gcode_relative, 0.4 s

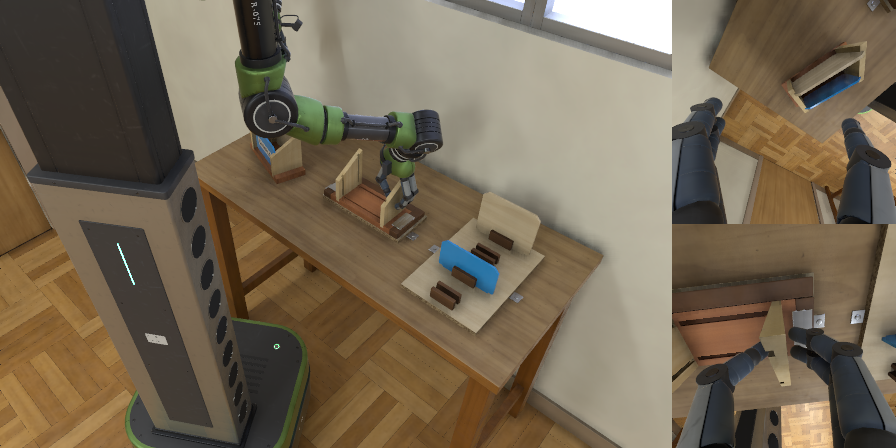R 254 -464 84, -1 -5 -100, -54 -84 5, 16, tips 0 -20 144, 12 13 146, -12 14 146. L 562 -79 254, 0 0 -100, -100 0 0, 126, tips 0 75 145, 12 -74 147, -12 -74 147. Base. Camera -771 -526 968, 71 15 -69, 19 -98 -1

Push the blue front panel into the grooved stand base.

T1 G91 G1 X0.0 Y0.2 Z34.0 A0.0 B0.0 C0.0 S26.4
T1 M100 (thumb) 0.0 -2.5 1.1
T1 M100 (index) 0.0 4.3 0.0
T1 M100 (middle) 0.0 3.1 0.0
